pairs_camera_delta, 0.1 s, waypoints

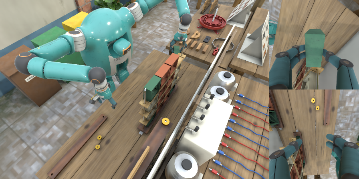R -146 73 838, 4 56 83, -82 -46 34, 66, tips 0 -42 145, 12 41 146, -12 41 146. L 316 -295 1171, -5 65 76, 99 14 -5, 38, tips 0 28 145, 12 -27 146, -12 -27 146. Base. Camera 1049, -3 -60 -80

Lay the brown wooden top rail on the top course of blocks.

R: position x=-37 y=+43 z=+31 rotation rx=+1.0 ry=+1.1 rz=-0.8 grip=+1 thumb thumb_x=+0 thumb_y=+0 thumb_z=+0 index index_x=+0 index_y=+0 index_z=+0 middle middle_x=+0 middle_y=+0 middle_z=+0 | L: position x=-38 y=-6 z=-53 rotation rx=+0.6 ry=+3.1 rz=+5.8 grip=-14 thumb thumb_x=+0 thumb_y=-22 thumb_z=-7 index index_x=+0 index_y=+18 index_z=-5 middle middle_x=+0 middle_y=+18 middle_z=-5 | base forward=+0 left=+0 turn_left=+0.0
